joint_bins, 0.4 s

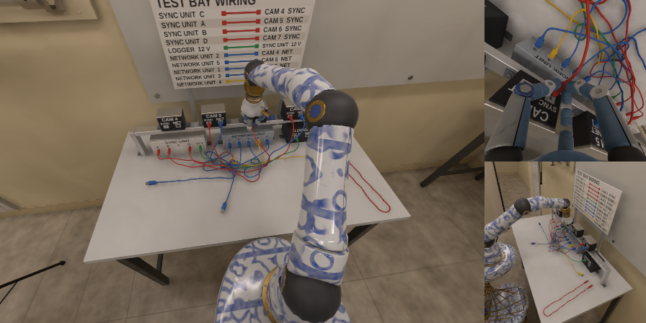R joints 22 45 42 71 -33 64 -78, 662 11 981, 19 -1 -98, -15 99 -4, 5, tips 0 -16 146, 6 6 144, -6 6 144. Torso joints 504. Base. Head -8 50. Camera 16 140 1524, 64 -9 -77, -14 -99 0

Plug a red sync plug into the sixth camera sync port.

135 116 128 153 122 95 134 0 128 128 128 128 128 128 128 128 128 128 128 128 128 128 128
